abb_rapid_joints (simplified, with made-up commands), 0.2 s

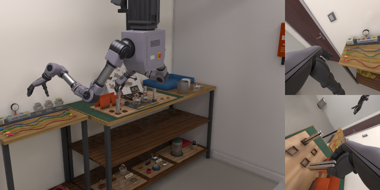R joints 3 32 102 63 -71 -81, 490 -353 187, 40 -8 -91, 20 98 0, 17, tips 14 30 125, 22 61 126, 5 62 125, -12 42 56, -28 39 51. L joints 22 19 100 1 -84 34, 578 428 327, 12 -3 -99, -83 -55 -9, 96, tips 15 12 123, 26 -105 124, 5 -106 125, -16 -106 122, -40 -102 103. Torso joints 769. Base. Camera -1090 1722 897, 52 -81 -28, -84 -54 0
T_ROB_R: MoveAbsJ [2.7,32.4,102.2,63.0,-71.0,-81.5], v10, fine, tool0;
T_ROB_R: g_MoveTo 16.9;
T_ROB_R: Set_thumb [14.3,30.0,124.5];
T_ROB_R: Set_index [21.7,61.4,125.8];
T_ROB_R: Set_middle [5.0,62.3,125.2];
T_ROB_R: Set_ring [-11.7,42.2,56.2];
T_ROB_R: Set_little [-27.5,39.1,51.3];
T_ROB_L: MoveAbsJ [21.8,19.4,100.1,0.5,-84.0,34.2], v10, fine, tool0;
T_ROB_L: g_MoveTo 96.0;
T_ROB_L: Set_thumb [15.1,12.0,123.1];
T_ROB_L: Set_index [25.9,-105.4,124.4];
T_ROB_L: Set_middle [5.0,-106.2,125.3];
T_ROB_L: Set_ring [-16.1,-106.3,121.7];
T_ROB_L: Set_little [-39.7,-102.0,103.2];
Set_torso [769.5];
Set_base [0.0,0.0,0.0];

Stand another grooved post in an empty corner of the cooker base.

T_ROB_R: MoveAbsJ [3.0,40.2,95.9,72.6,-67.7,-87.0], v300, fine, tool0;
T_ROB_R: g_MoveTo 1.9;
T_ROB_R: Set_thumb [16.7,52.7,116.8];
T_ROB_R: Set_index [20.7,47.6,121.1];
T_ROB_R: Set_middle [5.0,52.6,121.3];
T_ROB_R: Set_ring [-11.7,43.2,55.2];
T_ROB_R: Set_little [-27.5,40.1,50.3];
T_ROB_L: MoveAbsJ [21.8,19.3,100.1,0.4,-84.0,34.1], v10, fine, tool0;
T_ROB_L: Set_thumb [15.0,11.9,123.1];
Set_base [0.1,-0.3,0.0];
